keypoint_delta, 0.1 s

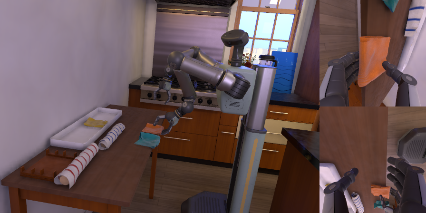R 43 409 1670, -20 98 -6, 97 19 -15, 70, tips 0 -45 145, 23 43 146, 0 43 146, -23 43 147. L 37 526 1389, -71 69 11, -69 -72 10, 45, tips 0 32 145, 23 -30 146, 0 -31 146, -23 -30 147. Base. Camera 545, 2 27 96, 100 -8 0

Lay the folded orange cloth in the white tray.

R500500500t500501500i500500500m500500500r500500500 L502501499506505500495494501t500495500i500505500m500504500r500505500 B500500500
